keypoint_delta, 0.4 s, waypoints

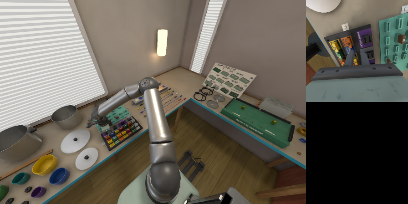R -334 698 416, 0 100 5, -50 -4 86, 20. Base. Camera 773, 0 68 73, 100 0 0

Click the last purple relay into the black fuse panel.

R433499504481506520532483564
